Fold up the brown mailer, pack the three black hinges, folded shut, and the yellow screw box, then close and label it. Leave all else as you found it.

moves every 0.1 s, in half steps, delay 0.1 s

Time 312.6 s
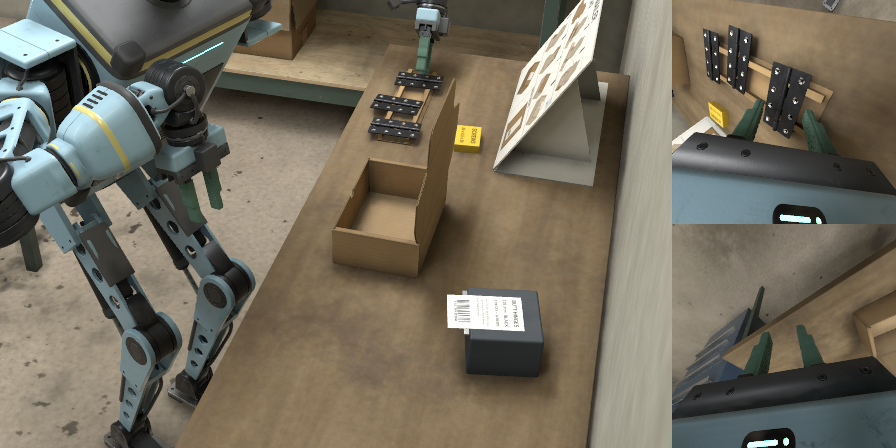C537 R448739582517598487562500578035e380708545 L546773760486580441519561577054e479716806

L496486484
L499476490
L497474488500500500500
L496478482510500497500
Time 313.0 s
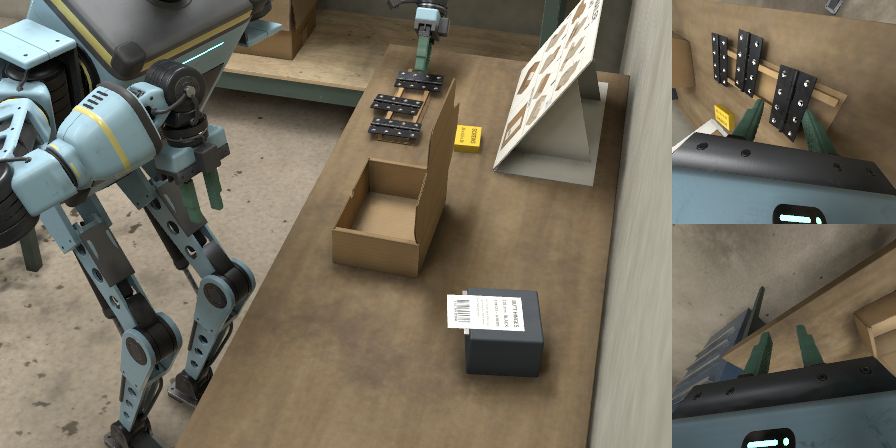C537 R448739582516598487562500578035e380708545 L546770756485579441519561576054e479716806

L494484478522500494500
L493492471531500493500
L490498463535500492500e514492497
L490510459535500492500e520492494
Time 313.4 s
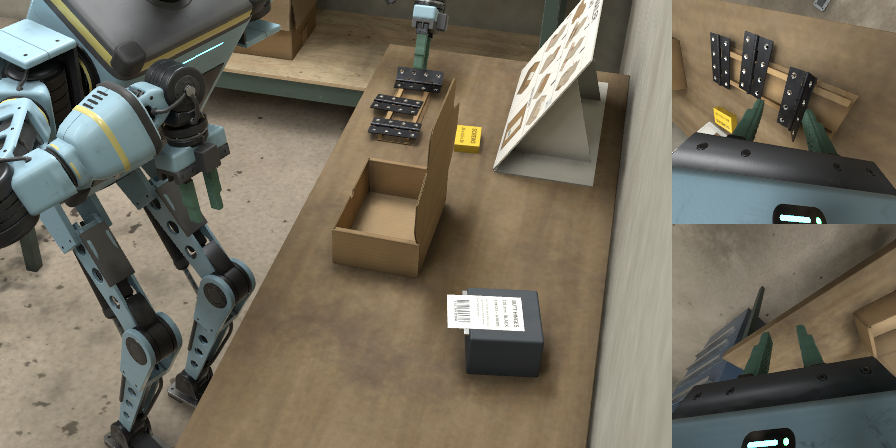C537 R448739582516598487562500578035e380708545 L544767752488587453521549585054e479713806

L490522461535500490500
L491530467535502490500
L496528480537502490497
L506510518545500490500
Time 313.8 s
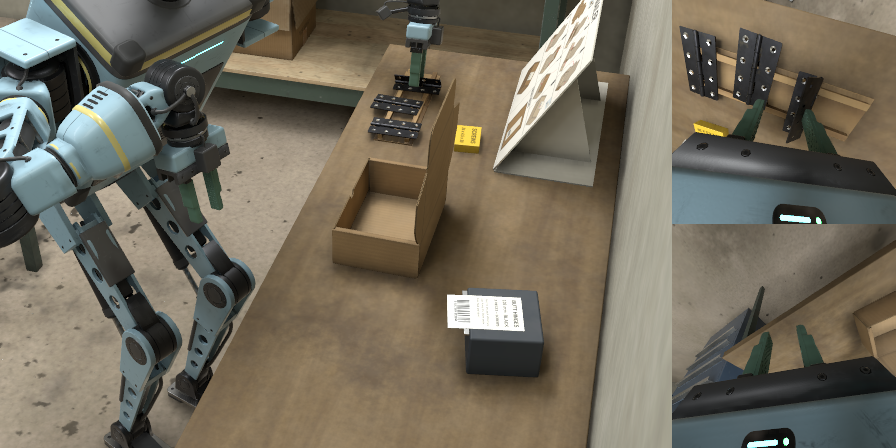C537 R448739582516598487562500578035e380708545 L542771743494597478524523594054e485711804

L513488549549500487500
L510486539531500491500
L503494514
hold
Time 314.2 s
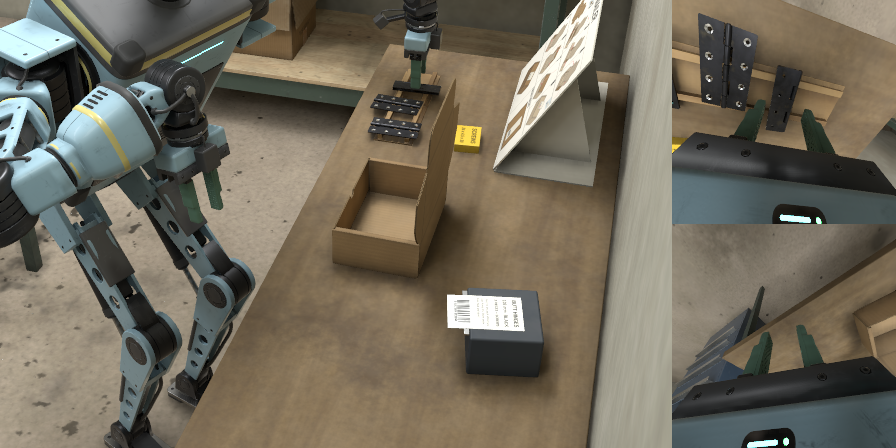C537 R448739582516598487562500578035e380708545 L544771749503600508525492597051e490709802

hold
L497516494492500503500
L495532490484500506500
L495534494486500503500e490508505
